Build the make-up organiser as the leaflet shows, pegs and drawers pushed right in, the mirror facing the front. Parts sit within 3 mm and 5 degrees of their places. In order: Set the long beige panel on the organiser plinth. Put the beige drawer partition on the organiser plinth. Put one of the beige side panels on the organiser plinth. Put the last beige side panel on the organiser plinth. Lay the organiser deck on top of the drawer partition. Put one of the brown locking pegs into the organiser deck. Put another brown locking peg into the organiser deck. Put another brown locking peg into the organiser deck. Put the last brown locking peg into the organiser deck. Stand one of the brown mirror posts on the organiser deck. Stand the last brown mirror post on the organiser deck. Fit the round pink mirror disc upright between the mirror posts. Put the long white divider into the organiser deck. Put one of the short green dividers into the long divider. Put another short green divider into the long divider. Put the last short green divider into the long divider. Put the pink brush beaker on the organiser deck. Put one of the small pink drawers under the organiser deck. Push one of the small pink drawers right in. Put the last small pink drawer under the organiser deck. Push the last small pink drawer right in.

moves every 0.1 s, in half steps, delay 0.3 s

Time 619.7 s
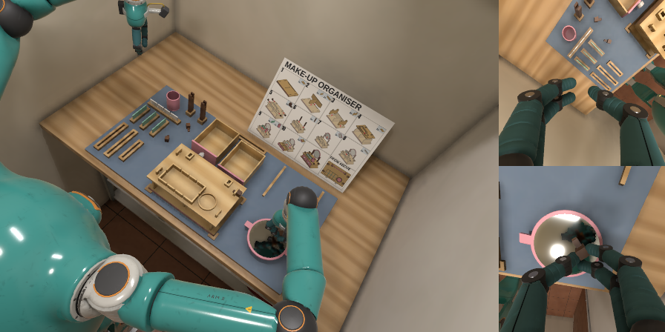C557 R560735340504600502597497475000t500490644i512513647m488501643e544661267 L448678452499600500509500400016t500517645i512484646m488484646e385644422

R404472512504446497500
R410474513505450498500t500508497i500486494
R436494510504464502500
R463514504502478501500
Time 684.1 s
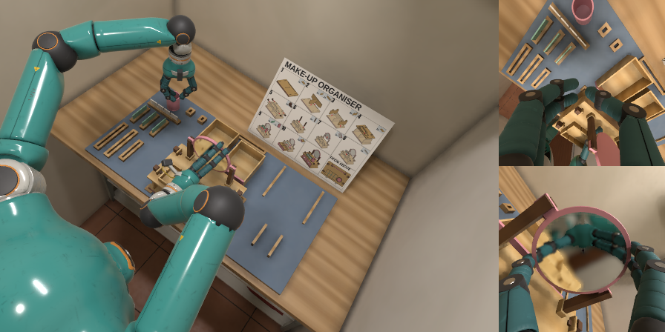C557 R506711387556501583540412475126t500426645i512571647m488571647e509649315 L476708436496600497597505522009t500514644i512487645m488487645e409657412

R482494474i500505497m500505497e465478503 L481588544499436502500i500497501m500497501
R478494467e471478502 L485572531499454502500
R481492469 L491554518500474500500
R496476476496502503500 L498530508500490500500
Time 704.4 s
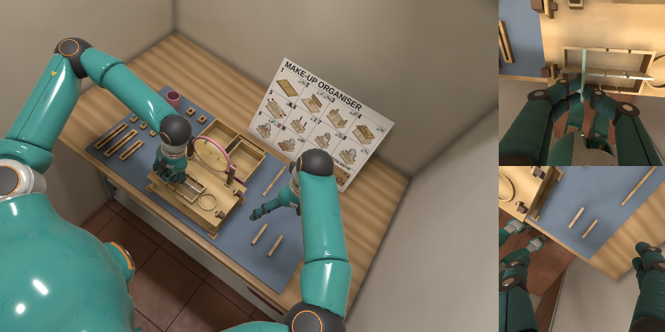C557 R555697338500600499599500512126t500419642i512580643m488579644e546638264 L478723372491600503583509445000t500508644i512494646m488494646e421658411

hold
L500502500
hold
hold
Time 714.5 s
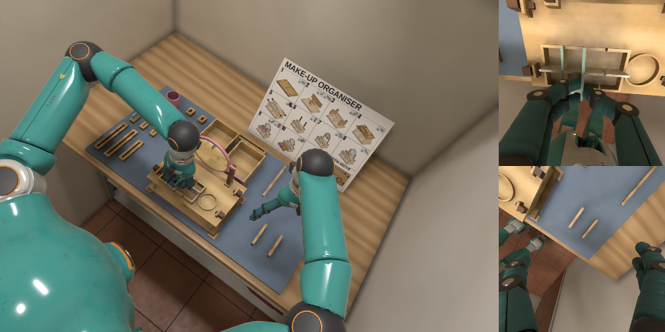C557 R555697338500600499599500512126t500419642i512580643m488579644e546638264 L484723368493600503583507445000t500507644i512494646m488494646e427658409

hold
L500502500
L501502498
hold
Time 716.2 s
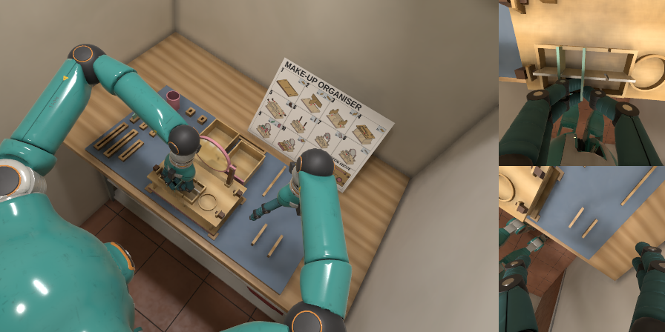C557 R555697338500600499599500512126t500419642i512580643m488579644e546638264 L484727368493600502583507445000t500508645i512494646m488494646e428660409

Lt500506500i500494500m500491501
Lt500504500m500490501
Lm500490501
Lm500491502
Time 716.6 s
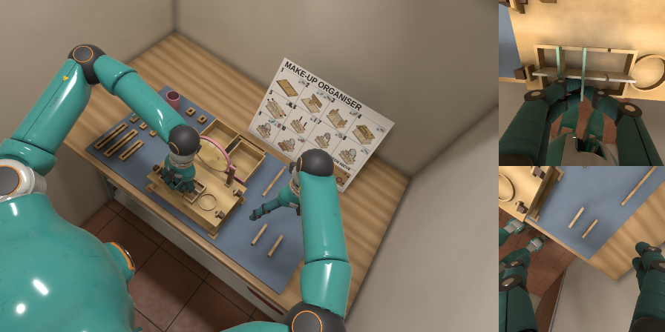C557 R555697338500600499599500512126t500419642i512580643m488579644e546638264 L484727368493600502583507445003t500511645i512491646m488492645e428660409

L497498501
L496478503m500494503
L496456509
L482450534m500501501
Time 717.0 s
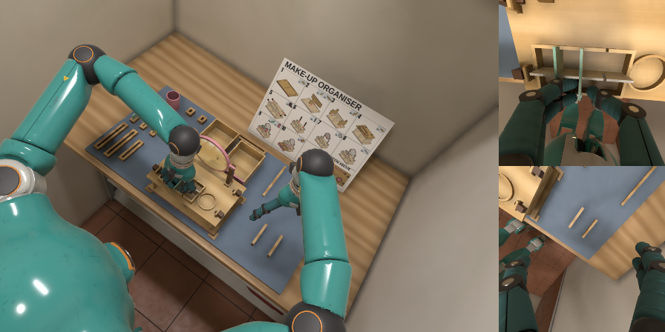C557 R555697338500600499599500512126t500419642i512580643m488579644e546638264 L484727368493600502583507445012t500515645i512486646m488486645e428660409

L464462563m500504499e433484510
L453490580m500505499e418492514
L448514586
L447528590
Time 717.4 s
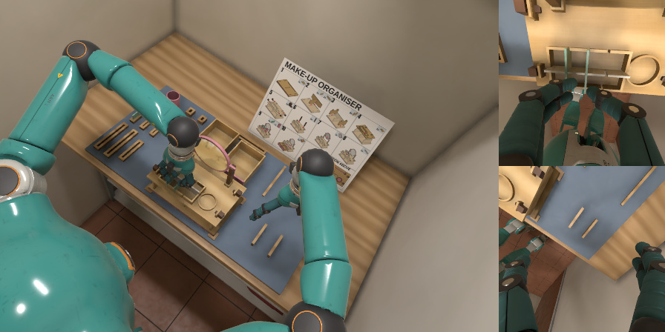C557 R555697338500600499599500512126t500419642i512580643m488579644e546638264 L482720371493600502583508445015t500515645i512486646m488480648e424658410

L448528591
L449528589
L449528589
L447528588
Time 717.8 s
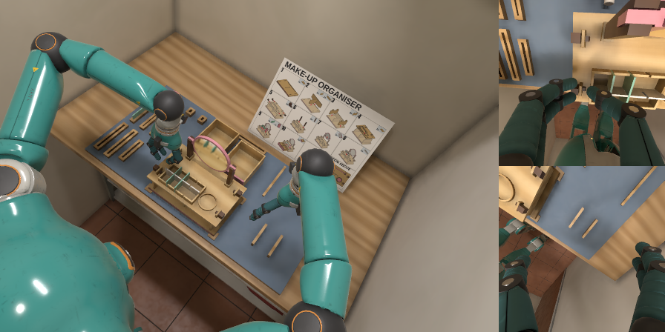C557 R555697338500600499599500512126t500419642i512580643m488579644e546638264 L472721389493600502583507445013t500515645i512486646m488485647e406658413

L447528588
L449528589
L449528589503500499500e456502490
L447528588e465498490
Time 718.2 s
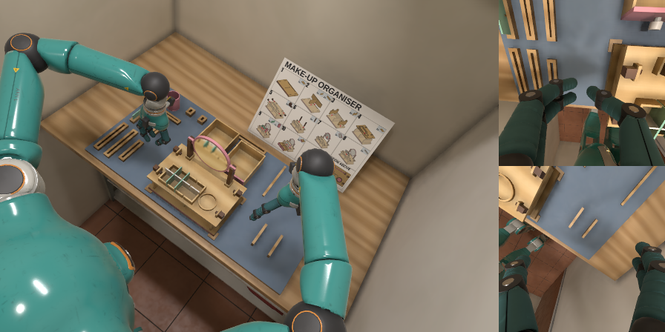C557 R555697338500600499599500512126t500419642i512580643m488579644e546638264 L461727408493600502583507445013t500515645i512486646m488485647e391662413

L449526589
L450528587
L453528580
L466530557
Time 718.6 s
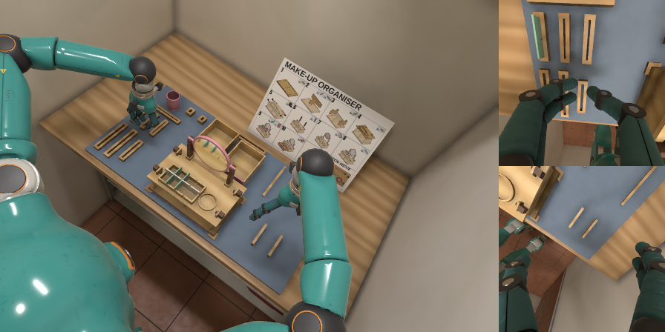C557 R555697338500600499599500512126t500419642i512580643m488579644e546638264 L449733428493600502583507445013t500515645i512486646m488485647e381663411

L480530533
L492520512
L498506504
hold
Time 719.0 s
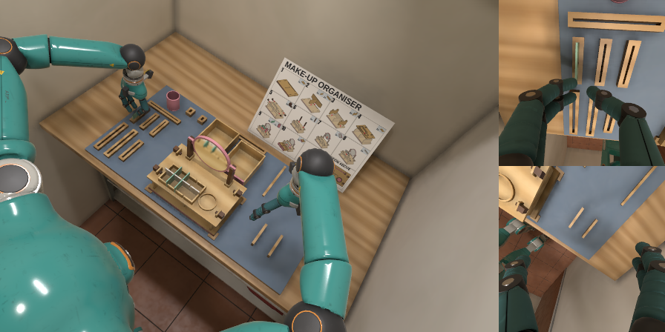C557 R555697338500600499599500512126t500419642i512580643m488579644e546638264 L440739444493600502583507445013t500515645i512486646m488485647e378665411

hold
L503512499
L502524501
L500530500
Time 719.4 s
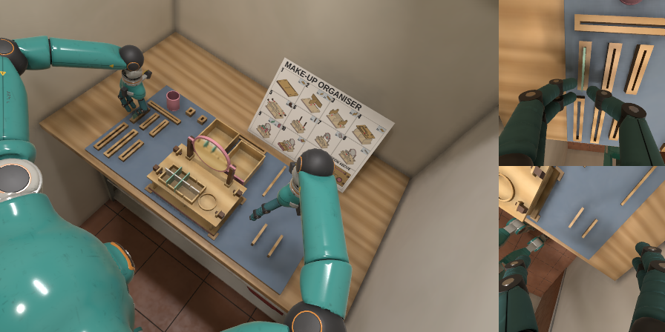C557 R555697338500600499599500512126t500419642i512580643m488579644e546638264 L439742446493600503583507445013t500515645i512486646m488485647e378666411

L498526499
L498516499
hold
hold
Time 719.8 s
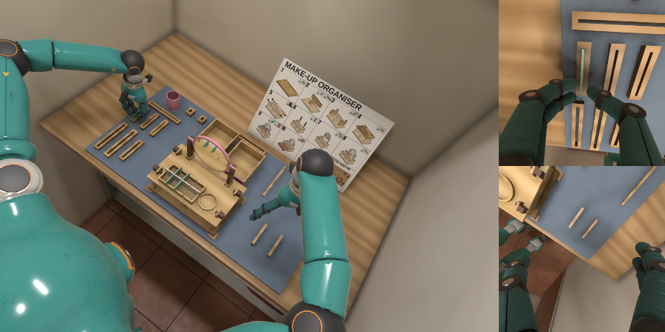C557 R555697338500600499599500512126t500419642i512580643m488579644e546638264 L439747446493600503583507445013t500515645i512486646m488485647e379667411

Lt500497501i500503501m500505500
Lt500496501i500504501
Li500504500m500506500
Lt500494500i500506500m500506500
Lt500494500i500506500m500506500
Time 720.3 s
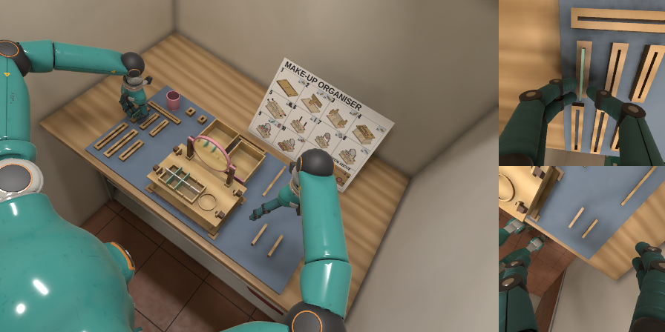C557 R555697338500600499599500512126t500419642i512580643m488579644e546638264 L439748446493600503583507445011t500514645i512486647m488487647e379668412

Lt500494500m500505500
Lt500494497i500504498m500505498
Lt500483490i500513493m500514493
Lt500473482i500521488m500522487
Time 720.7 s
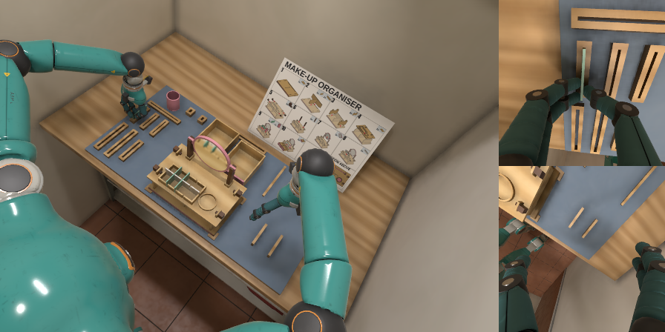C557 R555697338500600499599500512126t500419642i512580643m488579644e546638264 L439748446493600503583507445000t500509646i512492647m488492648e379668412

Lt500471481i500523487m500524486
L501498498i500523487m500525486
L503488499
L502474501
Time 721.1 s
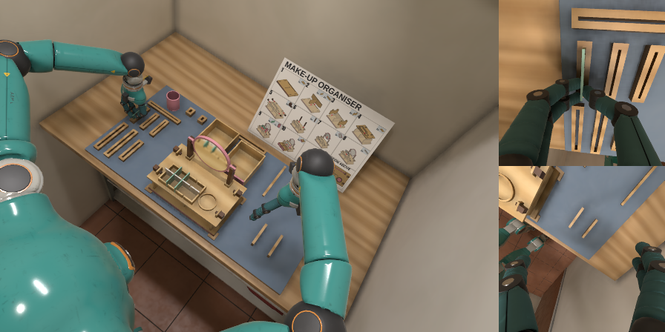C557 R555697338500600499599500512126t500419642i512580643m488579644e546638264 L439748446493600503583507445000t500507645i512493646m488493647e379668412

L502460501
L500452500
L500452500
L500458500
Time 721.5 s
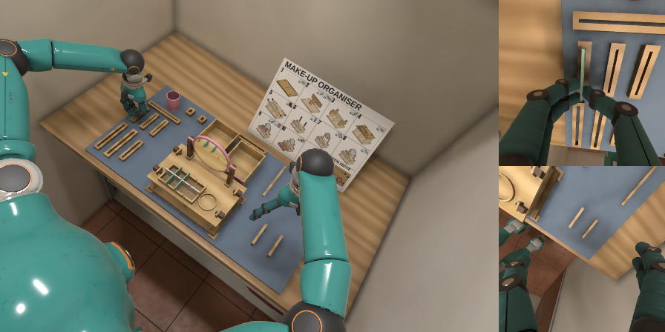C557 R555697338500600499599500512126t500419642i512580643m488579644e546638264 L439744446493600503583507445000t500507645i512493646m488494647e379667411

L500476500
L500492500
hold
hold
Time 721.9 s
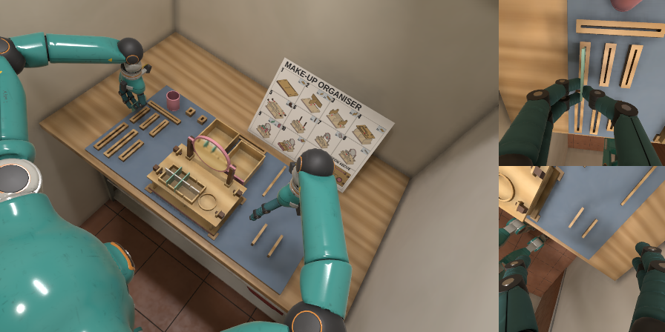C557 R555697338500600499599500512126t500419642i512580643m488579644e546638264 L439735446493600503583507445000t500507645i512493646m488494647e378665410

L514488480
L527476457
L541464437
L548458426e521486503
L554454419e527484504
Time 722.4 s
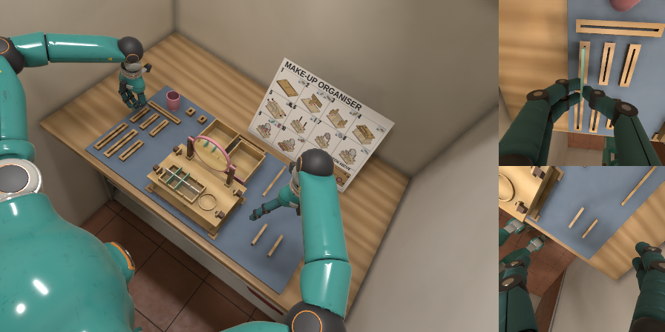C557 R555697338500600499599500512126t500419642i512580643m488579644e546638264 L440734444493600503583507445000t500507645i512493646m488494647e378664410

L555454416e535484505
L554456415e541486506
L553452417e547480504
L553454417497500501500
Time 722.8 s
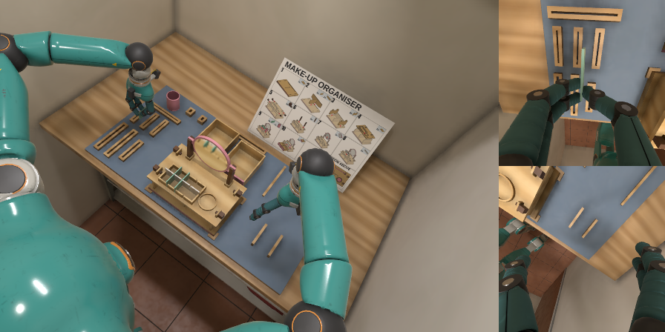C557 R555697338500600499599500512126t500419642i512580643m488579644e546638264 L450725429493600503583508445000t500507645i512493646m488494647e381662411

L555454416
L555454416
L553452417
L553454417
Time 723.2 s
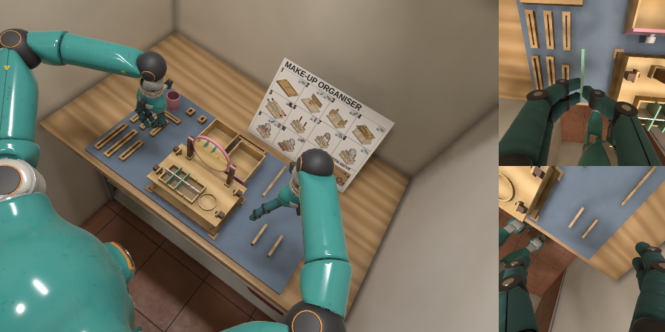C557 R555697338500600499599500512126t500419642i512580643m488579644e546638264 L461715411493600503583508445000t500507645i512493646m488494647e391658412

L553454417e573470486
L554452417498502499500e574466480
L555452416
L554458415
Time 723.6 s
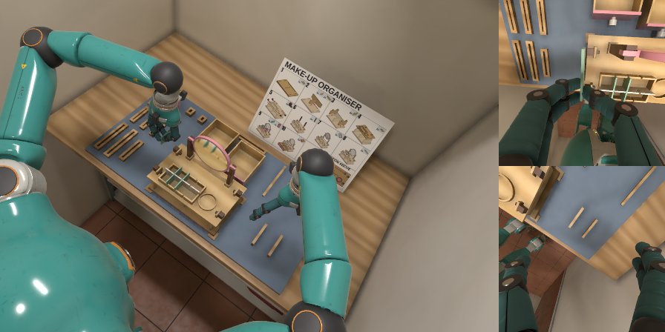C557 R555697338500600499599500512126t500419642i512580643m488579644e546638264 L473705393493600503583508445000t500507645i512493646m488494647e406654411

L552470418
L541514436
L527560457
L512588479e522528504
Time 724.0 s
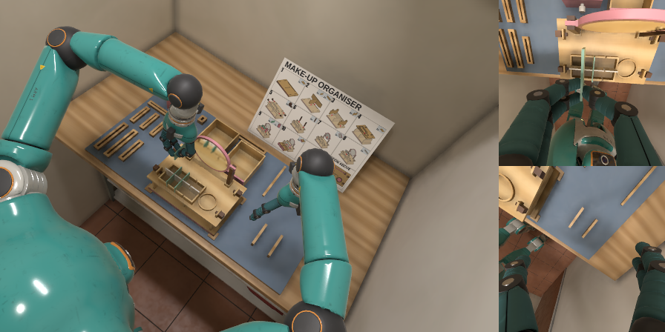C557 R555697338500600499599500512126t500419642i512580643m488579644e546638264 L485695374493600503583507444000t500507645i512493646m488494647e423647406

L503592495
L498578499
L498558499
L500530500
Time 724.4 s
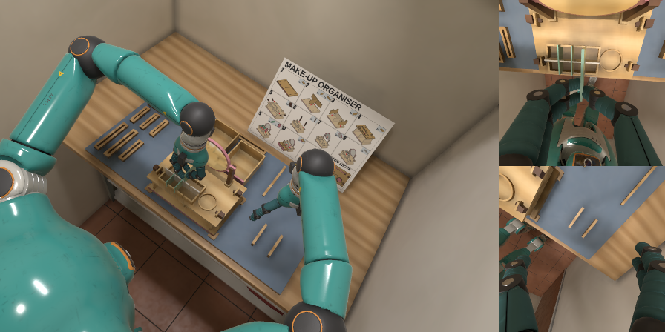C557 R555697338500600499599500512126t500419642i512580643m488579644e546638264 L491704364492600502583508444000t500507645i512493646m488494647e433649403

hold
L500500500
hold
L500502500
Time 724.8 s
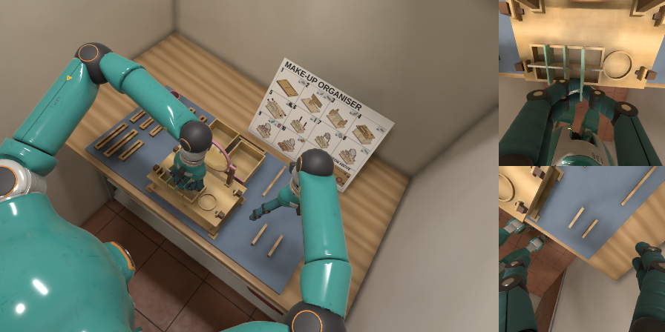C557 R555697338500600499599500512126t500419642i512580643m488579644e546638264 L491717364493600502583507444000t500507645i512493646m488494647e434655405

L499510502499502502500
L497518501501502503500m500525485
L497522501
L498520499
L500512500
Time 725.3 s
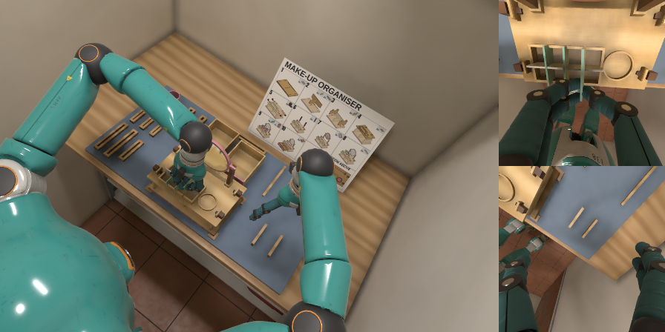C557 R555697338500600499599500512126t500419642i512580643m488579644e546638264 L491718364492600502582507444000t500507645i512493646m488494647e434655405

hold
hold
hold
L501504498
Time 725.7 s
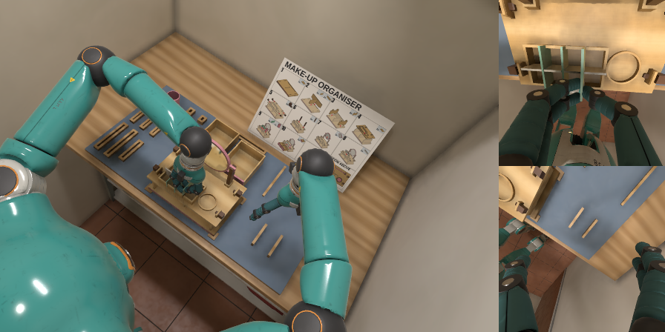C557 R555697338500600499599500512126t500419642i512580643m488579644e546638264 L490722364492600503582508443000t500507645i512493646m488494646e434657406

L503508499
L500506500
L497504501
L499504502
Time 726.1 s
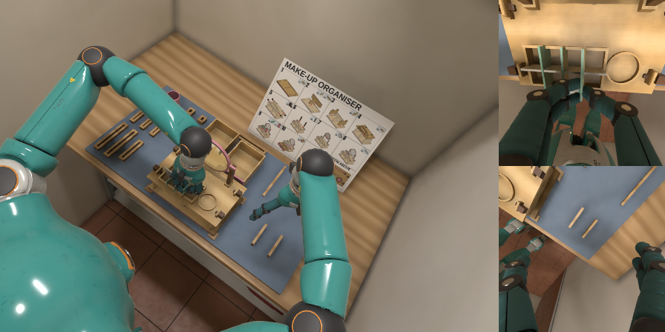C557 R555697338500600499599500512126t500419642i512580643m488579644e546638264 L491722364492600503582508443000t500507645i512493646m488494646e435657406

L502504501499500502500
L500502500
hold
L500502500
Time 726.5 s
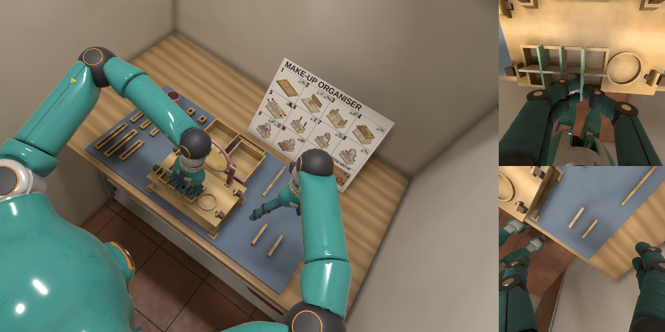C557 R555697338500600499599500512126t500419642i512580643m488579644e546638264 L490723364492600503582508443000t500507645i512493646m488494646e435658406

hold
L500504500
hold
hold
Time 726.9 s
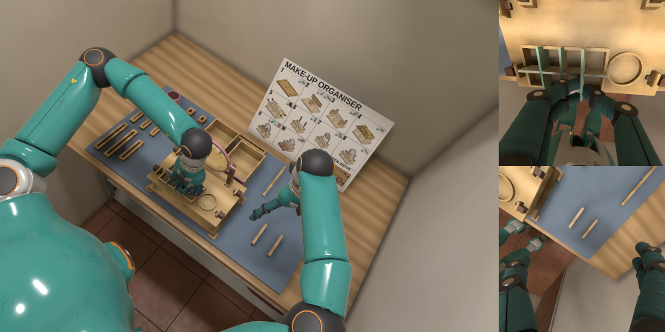C557 R555697338500600499599500512126t500419642i512580643m488579644e546638264 L491724364491600502582509443000t500507645i512493646m488494646e435658406

hold
hold
L500506500
L500512500
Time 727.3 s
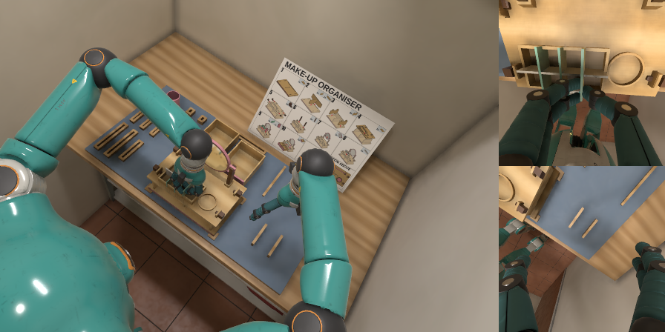C557 R555697338500600499599500512126t500419642i512580643m488579644e546638264 L491724364491600502582509443000t500507645i512493646m488494646e435659406

L500516500
L501516498t500479488i500518491m500520489
Lt500493497i500506498m500507497
L500506500t500501500i500499500m500499500
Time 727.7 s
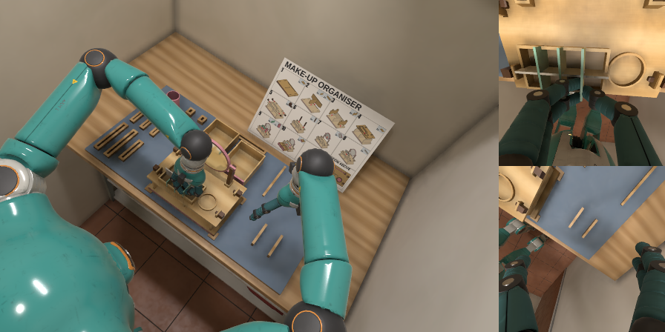C557 R555697338500600499599500512126t500419642i512580643m488579644e546638264 L490726364491600502582509443000t500507645i512493646m488494646e435659406

Lt500502500i500498500m500498500
Lt500503499i500497499m500496500
Lt500503500i500496500m500495501
Lt500506500i500494500m500491501
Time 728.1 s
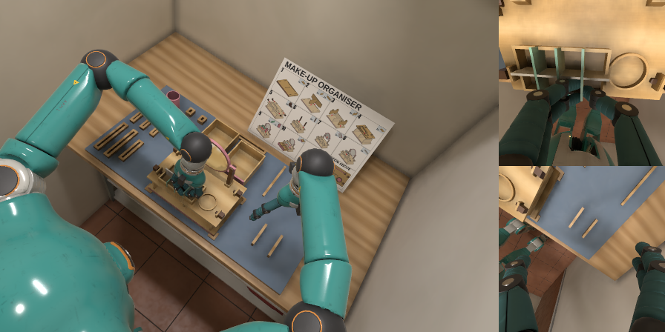C557 R555697338500600499599500512126t500419642i512580643m488579644e546638264 L491727364491600502582509443000t500508645i512492647m488493646e436660406

Lm500490502
Li500497500m500490502
Lm500491502
L499498502
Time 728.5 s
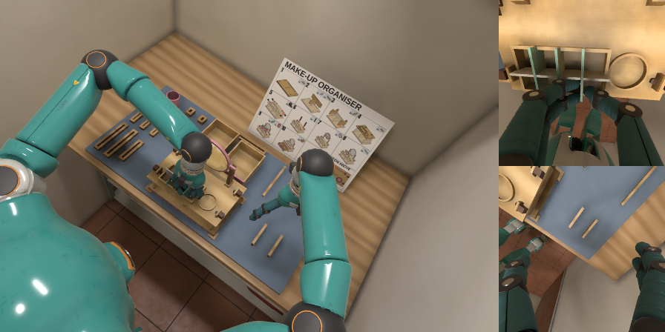C557 R555697338500600499599500512126t500419642i512580643m488579644e546638264 L491727364491600502582509443005t500512645i512488646m488491645e436660406

L498476504500502500500m500492503
L495452511501504498500
L482444538501512498500m500501500e455472510
L468454569498520499500t500505500i500495500m500499499e431480520
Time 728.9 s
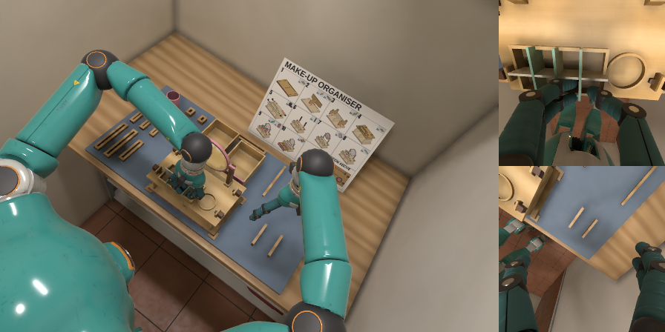C557 R555697338500600499599500512126t500419642i512580643m488579644e546638264 L491727364491600502582509443014t500516645i512485646m488484646e436660406

L457480590498526499500t500514500i500486500m500492499e419500526
L454504598499530497500t500521500i500478500m500482499e413512525
L453512599499530497500t500519500i500481500m500483500
L454514602498530499500i500487500
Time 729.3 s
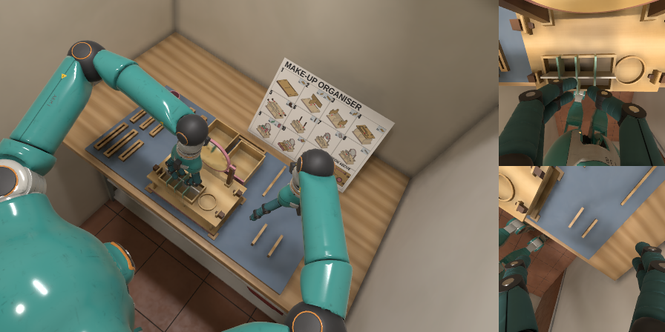C557 R555697338500600499599500512126t500419642i512580643m488579644e546638264 L487717372492600503577508436017t500516645i512485646m488481647e427656408

L458514604498532499500
L464514605499532497500
L470514605499532497500
L476514608498532499500
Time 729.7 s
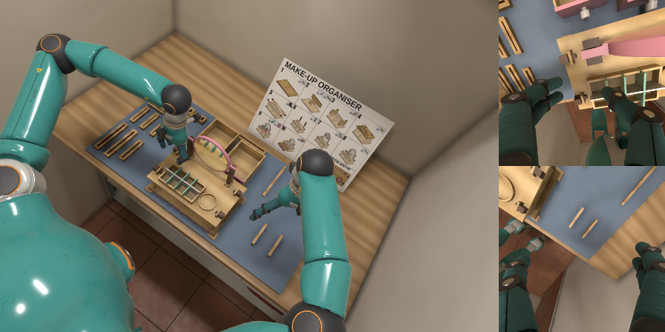C557 R555697338500600499599500512126t500419642i512580643m488579644e546638264 L477718393495600502561505421056t500537645i512464647m488464647e408659413

L481514610498532499500e482508500
L487514611501532498500
L494514610501532498500
L499516610498532499500
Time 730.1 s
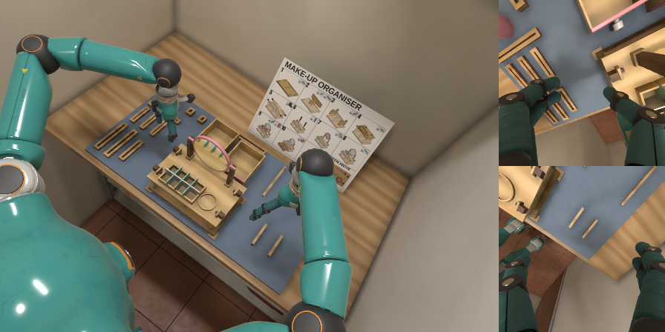C557 R555697338500600499599500512126t500419642i512580643m488579644e546638264 L470722417497600501541503409060t500539645i512462647m488463647e398663414

L501516611498530499500
L503516610498530499500
L505518602500530500500
L506520591501526498500
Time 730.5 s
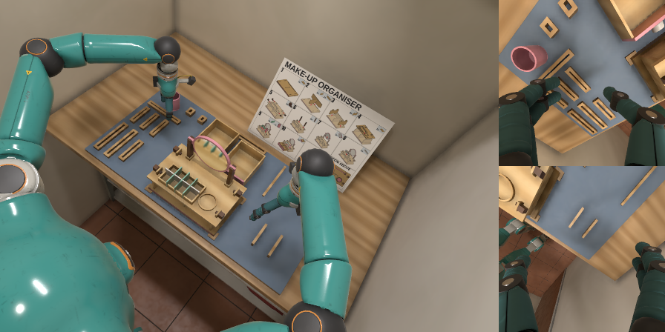C557 R555697338500600499599500512126t500419642i512580643m488579644e546638264 L469725441498600500519501402060t500539645i512462647m488463647e400666415

L504530562501518498500
L502542528
L502534505
hold
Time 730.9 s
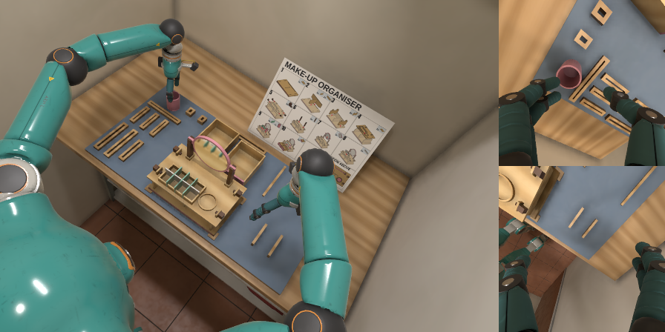C557 R555697338500600499599500512126t500419642i512580643m488579644e546638264 L469729463499600498498498400060t500539645i512462647m488463647e413671415

hold
L502500501
hold
hold
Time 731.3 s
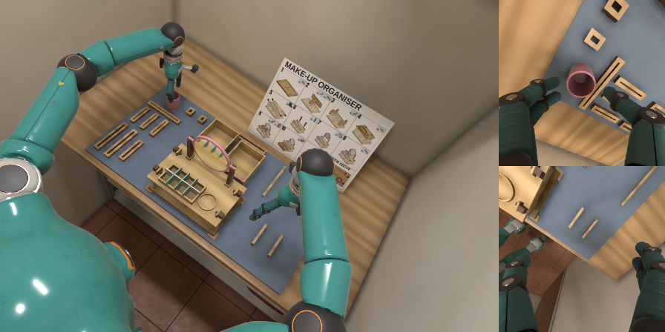C557 R555697338500600499599500512126t500419642i512580643m488579644e546638264 L469735466499600499494499400060t500539645i512462647m488463647e416675415

L501516498
L501532498503502499500
L500538500
L499534502500500500500
